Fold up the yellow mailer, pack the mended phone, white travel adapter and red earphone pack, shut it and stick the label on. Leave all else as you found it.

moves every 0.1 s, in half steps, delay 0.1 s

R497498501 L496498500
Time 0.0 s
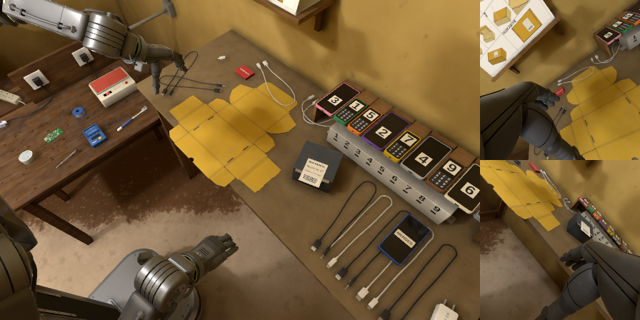C556 R469669295500600500562500579081t513490603i518589604m503590605r489590602l476588586e413652220 L444624396500600500438500421081t513510603i518411604m503410605r489410602l476412586e356566397

R498494499 L497492501
R498480499e502482501 L497480501e500484500
R497468498e500468500 L497468501e502470501
R496460500e499460502 L497462498e502462501
R496470500e499468502 L497470498e502470501
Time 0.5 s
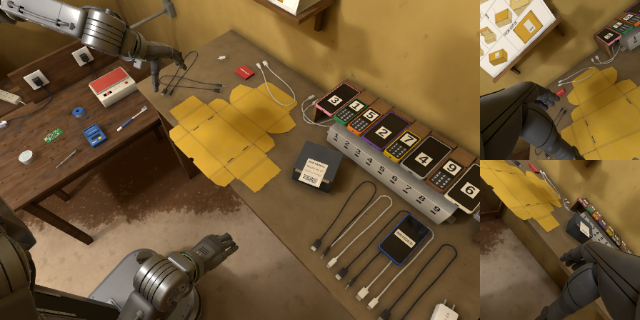C556 R469667295500600500562500579081t513490603i518589604m503590605r489590602l476588586e413650220 L444621397500600500438500421081t513510603i518411604m503410605r489410602l476412586e356564397

hold
hold
hold
hold
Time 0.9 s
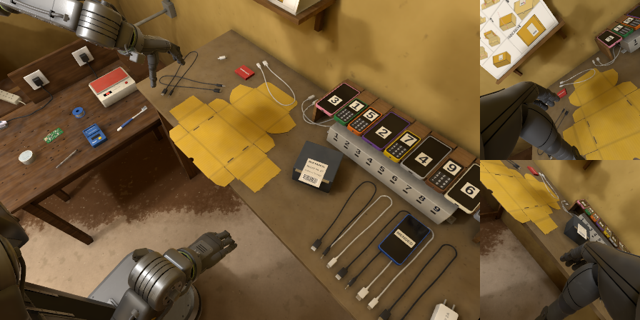C556 R468663295500600500562500579081t513490603i518589604m503590605r489590602l476588586e413646220 L444618396500600500438500421081t513510603i518411604m503410605r489410602l476412586e356560397

L496498500
hold
hold
E510508
E534526
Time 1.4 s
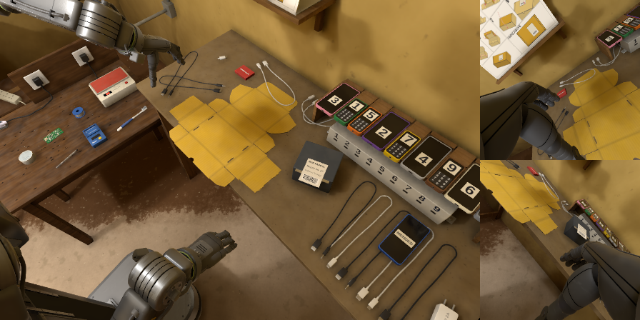C556 R469663295500600500562500579081t513490603i518589604m503590605r489590602l476588586e413646220 L444618396500600500438500421081t513510603i518411604m503410605r489410602l476412586e356560397

E562548
E579561
E573557
E549538
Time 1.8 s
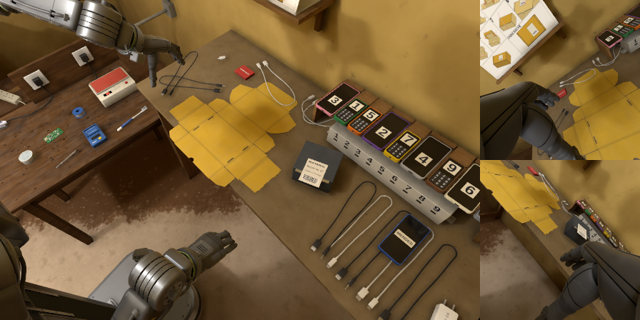C556 R469663295500600500562500579081t513490603i518589604m503590605r489590602l476588586e413646220 L444618397500600500438500421081t513510603i518411604m503410605r489410602l476412586e356560397

hold
hold
hold
hold
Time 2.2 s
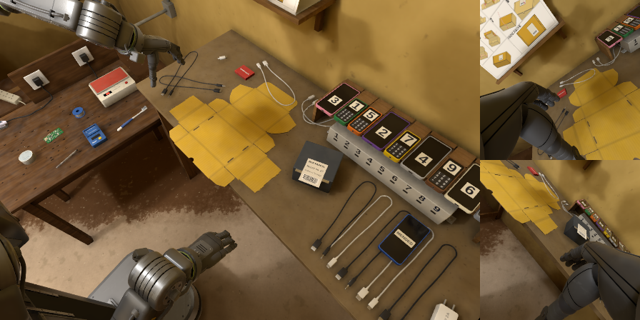C556 R469663295500600500562500579081t513490603i518589604m503590605r489590602l476588586e413646220 L444618397500600500438500421081t513510603i518411604m503410605r489410602l476412586e356560397

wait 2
B501500499
B507501496
B517501490
B529502482
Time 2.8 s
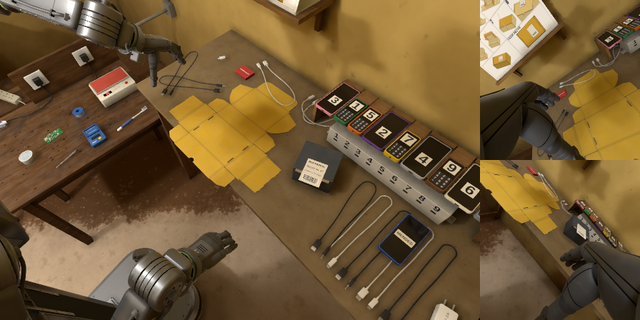C556 R470663295500600500563500578081t513490603i518589604m503590605r489590602l476588586e414646222 L446617397500600500437500422081t513510603i518411604m503410605r489410602l476412586e359560400

B540502476
B548503471
B553503469
B555503467
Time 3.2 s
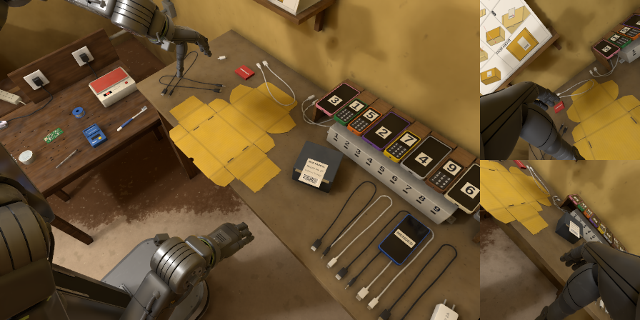C556 R480663301500600500568500573081t513490603i518589604m503590605r489590602l476588586e418646230 L463618404500600500432500426081t513510603i518411604m503410605r489410602l476412586e373560410

B554502468
B549502470
B543502474
B534502479
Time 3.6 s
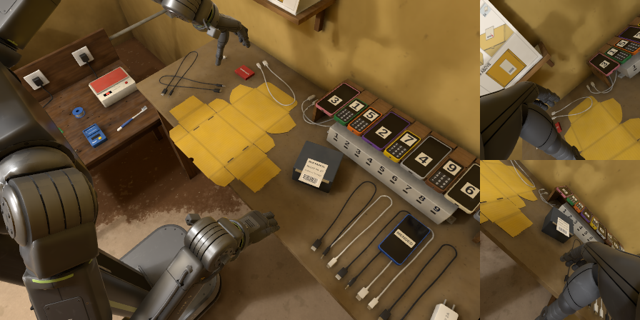C556 R494664307500600500574500567081t513490603i518589604m503590605r489590602l476588586e425646242 L487618412500600500426499433081t513510603i518411604m503410605r489410602l476412586e398560426

B524502485
B511501493
hold
hold
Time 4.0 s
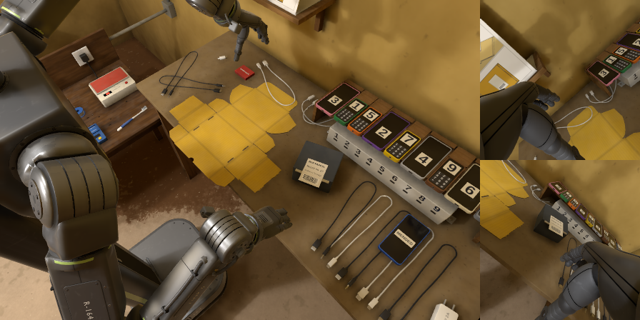C556 R499663309500600500577500564081t513490603i518589604m503590605r489590602l476588586e428646247 L496618414500600500423500436081t513510603i518411604m503410605r489410602l476412586e410560432

hold
hold
hold
hold
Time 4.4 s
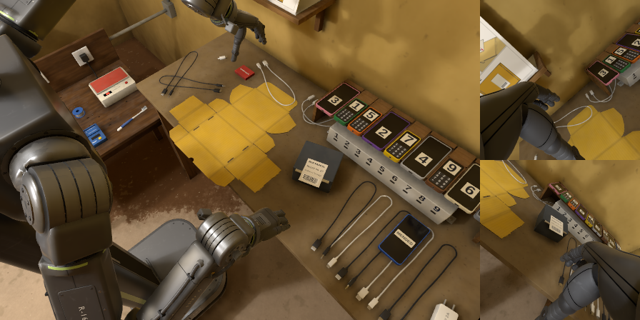C556 R499663308500600500577500564081t513490603i518589604m503590605r489590602l476588586e429646247 L496618413500600500423500436081t513510603i518411604m503410605r489410602l476412586e410560432

hold
hold
hold
hold
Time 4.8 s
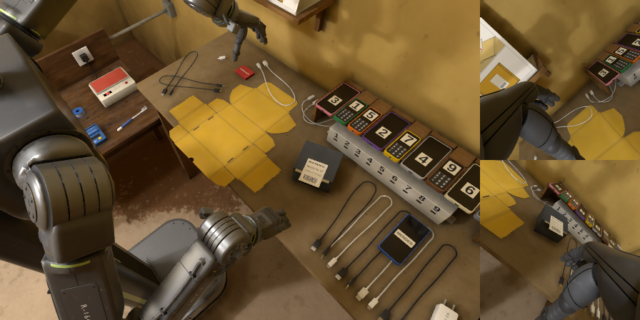C556 R499663308500600500577500564081t513490603i518589604m503590605r489590602l476588586e429646247 L495618413500600500423500436081t513510603i518411604m503410605r489410602l476412586e410560432

hold
hold
Rm500498500
Ri498500500m500483498r500489501l500497502
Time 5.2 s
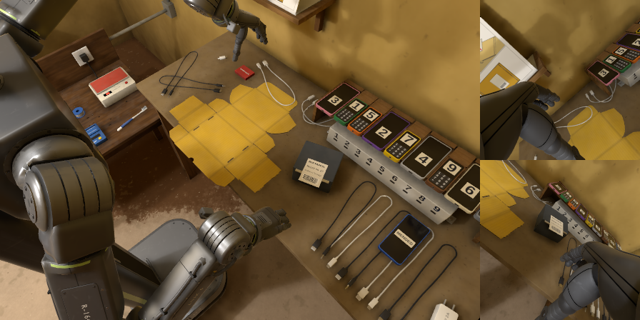C556 R499663309500600500577500564081t513490603i518589604m503590605r489590602l476588586e429646247 L496618413500600500423500436081t513510603i518411604m503410605r489410602l476412586e410560432

Ri496500500m500460486r500467495l501480506
Ri496500500m501453466r501449473l505453495
Ri497500500m502467462r502457459l506449471
Rm502487472r502479460l504468461
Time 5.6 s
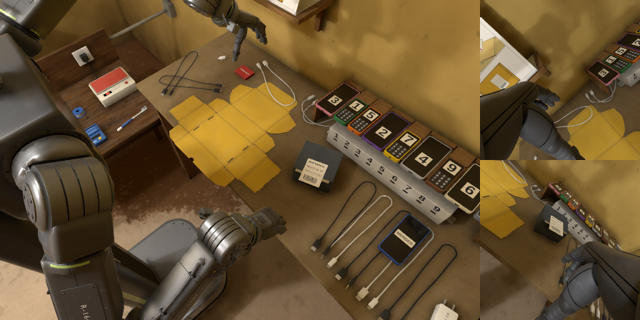C556 R499663308500600500577500564064t513490603i514589604m504543582r490545587l480551588e429646247 L496618413500600500423500436081t513510603i518411604m503410605r489410602l476412586e410560432

Rm501497488r501495481l501492470
Rl500500489
Rr500500498l501500497
R500508531499494502500r500501497l500500498e535492493 L477520512500502500500
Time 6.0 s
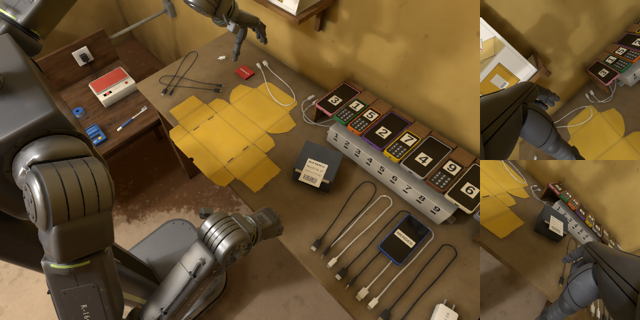C556 R499663308500600500577500564061t513489603i513589604m505536563r492533558l482532552e429646247 L496618413500600500423500436081t513510603i518411604m503410605r489410602l476412586e410560432

R505524575497488503500r500500498l500500499e584482487 L453550528499506502500
R507538616495482503500r500500499l500500499e634474490 L430576543497510503500
R509546635495480503500r500500499l500501499e661468507 L419592553496512505500
R508548643495478503500e666470532 L413598555496514505500
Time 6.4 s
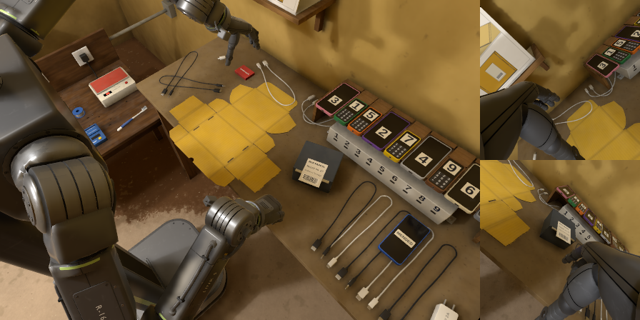C556 R500667320498600498573502569061t513489603i513589604m505536563r492533556l482532551e439644246 L489625417499600500421499438081t513510603i518411604m503410605r489410602l476412586e406562437

R508550640495478503500e656478557 L411598553496514505500
R509550638496478505500e631496584 L409598552496514505500
R511550637496478505500e607510605 L409596552496512505500
R512548641496476505500e583522622 L411598553498512506500
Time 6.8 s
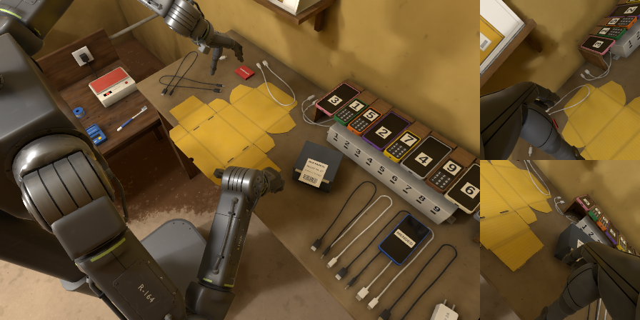C556 R502677344496600494563507577061t513489603i513589604m505536563r492534555l482533550e467642257 L474643427496600498417496445081t513510603i518411604m503410605r489410602l476412586e392571448

R513548644495476503500e573522631 L411598553499512504500
R511548645496476502500e553524639 L413598555499514504500
R511550642496476502500 L411600553496514505500
R506562617499480502500 L412598552496514505500e421564523
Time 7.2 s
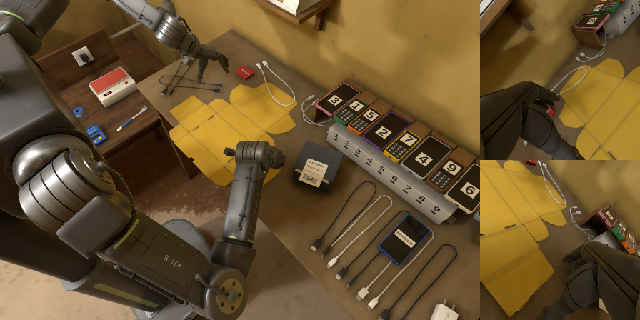C556 R504684364494599491554511584061t513489603i513589604m505536563r492534555l482533550e475644273 L463656435494600497413494450081t513510603i518411604m503410605r489410602l476412586e383577452

R500576581499486502500 L412598552496512505500e422568518
R497570544e493516549 L412598552499512504500e422566513
R495546519e489512525 L414598553499512504500e424564507
L415598552499512504500
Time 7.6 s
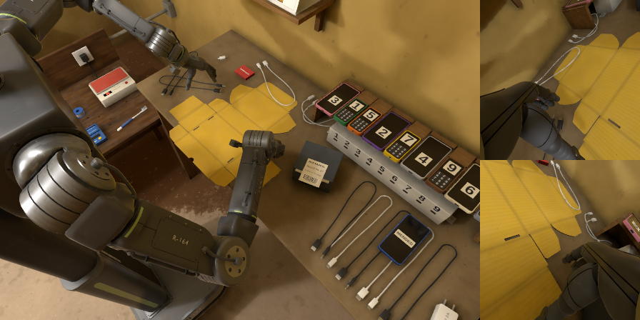C556 R505695377494599489547513587061t513489603i513589604m505536563r492534555l482533550e476648288 L447674444491600496410490458081t513510603i518411604m503410605r489410602l476412586e368589455

L419598550499512504500
L434600536497510503500
L451600521
L471578507
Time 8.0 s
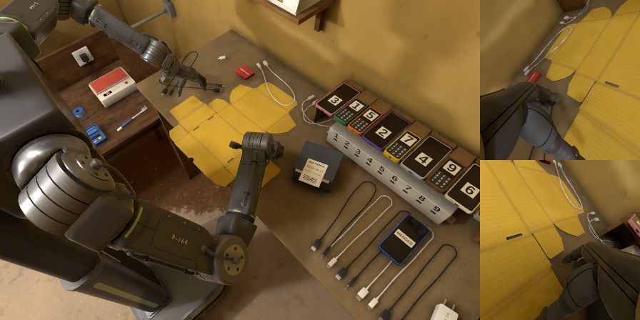C556 R504696377494599489547512587061t513489603i513589604m505536563r492534555l482533550e476649289 L437688450489599495408488463081t513510603i518411604m503410605r489410602l476412586e362595455

L486548501
hold
hold
hold
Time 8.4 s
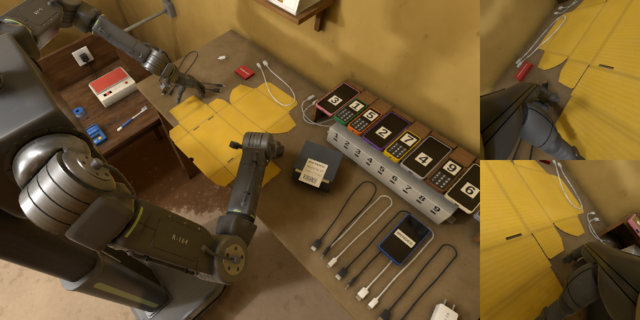C556 R504696377494599489547512587061t513489603i513589604m505536563r492534555l482533550e476649289 L435696451489599495408488463081t513510603i518411604m503410605r489410602l476412586e361601454

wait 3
L498498496
L498496496
hold
hold
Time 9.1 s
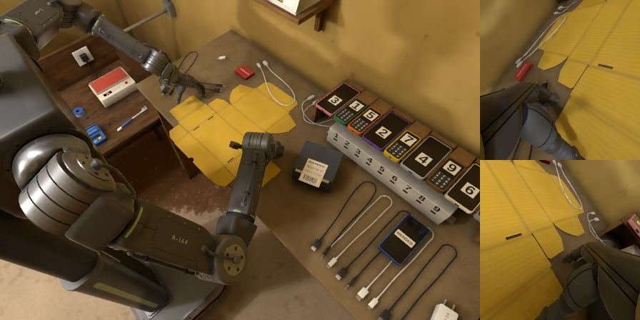C556 R504696377494599489547512587061t513489603i513589604m505536563r492534555l482533550e476649289 L435696451489599495408488463081t513510603i518411604m503410605r489410602l476412586e361601454

R500498497
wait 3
R498502499 L498502499
R498506499 L498506499
R498510499 L500510497
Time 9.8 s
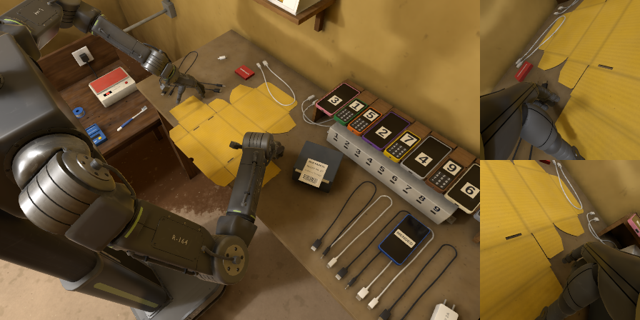C556 R505696377494599489547512587061t513489603i513589604m505536563r492534555l482533550e476649289 L435696451489599495408488463081t513510603i518411604m503410605r489410602l476412586e361601454

R498512499 L500512497
R498512496 L500512497
R498512496 L498512499
R497512497 L498512499
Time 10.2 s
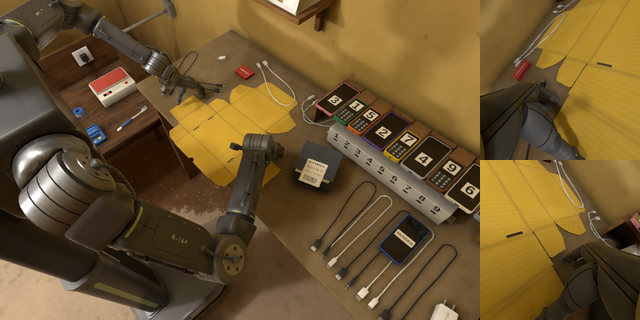C556 R505698377494599489547512587061t513489603i513589604m505536563r492534555l482533550e475649289 L435698451489599495408488463081t513510603i518411604m503410605r489410602l476412586e362602454

R498512499 L498512499
R498496499 L498498499
hold
hold
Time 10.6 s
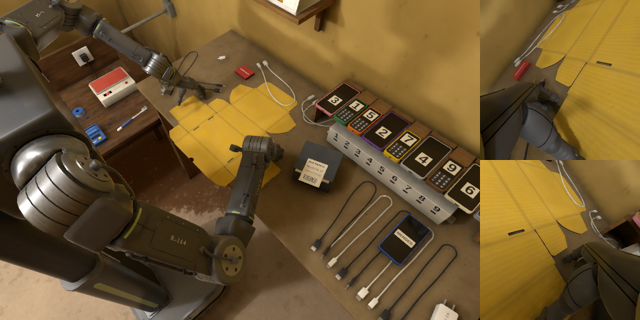C556 R504699377495599490547512587061t513489603i513589604m505536563r492534555l482533550e475649289 L435698451490599495408489463081t513510603i518411604m503410605r489410602l476412586e362603454

hold
hold
Lm500499500
R496498499 L495500493
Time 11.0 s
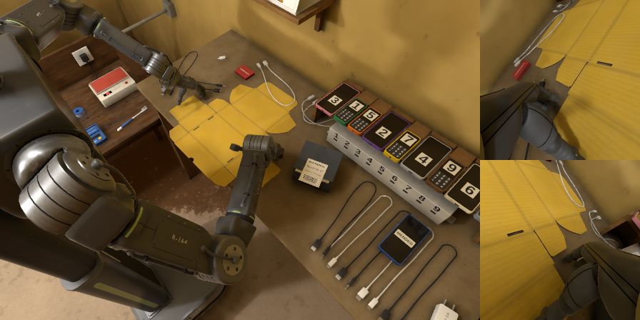C556 R504698377494599489547512587061t513489603i513589604m505536563r492534555l482533550e475649289 L435698451489599495408488463081t513510603i518411604m504411605r489410602l476412586e362603454

R488500498 L489500488502500501500
R482500500 L486502486
R476500501
R471500491 L487500484
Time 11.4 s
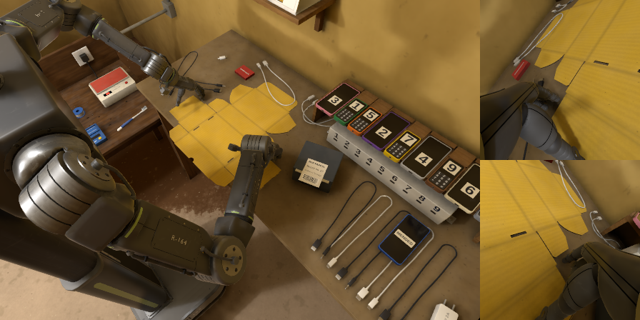C556 R502699377494599489547512587061t513489603i513589604m505536563r492534555l482533550e474650289 L433698450489599496408488463081t513510603i518411604m503409605r489410602l476412586e360603454

R465500473 L479500472500502500500m500502501
R456500456500502500500 L469500459
R452500442 L463500448500504500500
R450498438500504500500 L458500444m500503501
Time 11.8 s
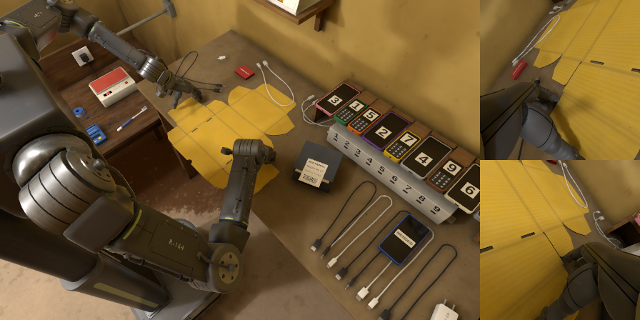C556 R496699372495599489548512587061t513489603i513589604m505536563r492534555l482533550e472651282 L430698445489599496407488464081t513510603i518410604m503409605r489410602l476412586e356604453

R449498436 L458500444499504502500m500503501
R457498446 L465500452
R471500463 L476502467
hold
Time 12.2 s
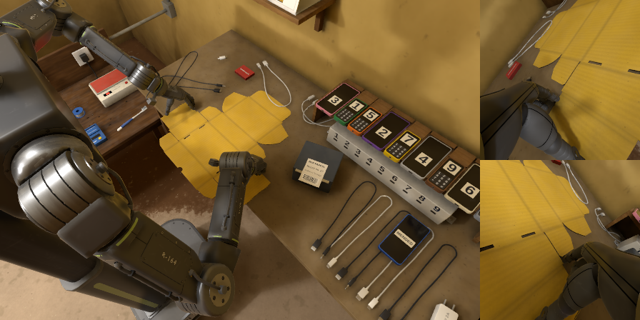C556 R490699364494599490549512586061t513489603i513589604m505536563r492534555l482533550e469650275 L425698438489599496407488465081t513510603i518410604m503410606r489410602l476412586e352605453

L494502492
Li500501500m501503500
hold
hold
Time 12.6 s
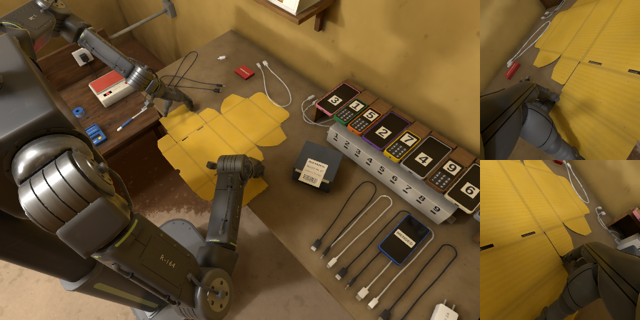C556 R489699363494599489549512586061t513489603i513589604m505536563r492534555l482533550e468650273 L424698437489599496407488465081t513510603i518411604m503410605r489410602l476412586e351606452

R497500497 L497502497
R495502496 L494504495
R491502492 L488504490
R485502487 L483504483
L484504484e502496501
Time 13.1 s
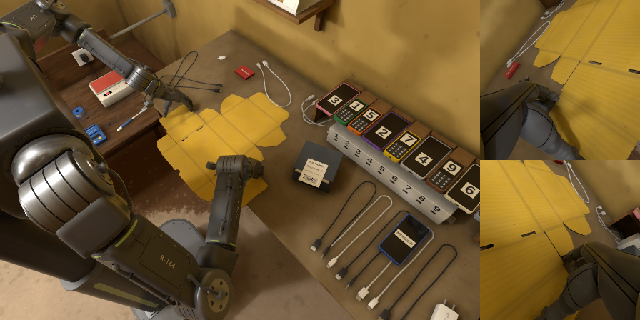C556 R489699362494599489549512586061t513489603i513590603m505536563r492534555l482533550e468650272 L423698436489599496407488466081t513510603i518410604m503410605r489410602l476412586e351606452

R489500491i500498501 Li501502501e504498501
hold
Lm501504501
L497504497i500503501
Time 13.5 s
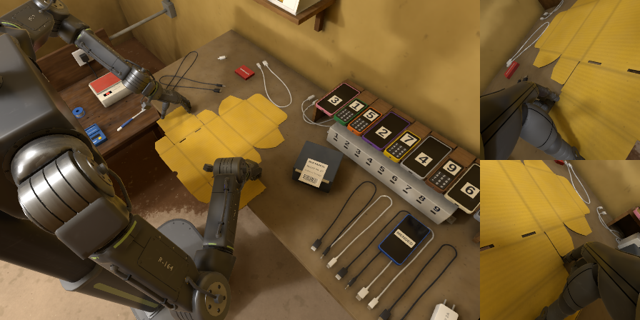C556 R487699361494599489549512586061t513489603i512590604m505536563r492534555l482533550e467649271 L422698435489599496407489465081t513510603i518410604m503409605r489410602l476412586e350606452

Li500504501
R500496497t500503501 L497500497500504503500m501505501
R504474498500502500500t500508501i500499500 L501488496510512503500i500504501
R512450505t500510498 L505472494519522503500i500505501
R534440534497504503500t500511493i500501500 L514466483527528502500i500505501m500500501
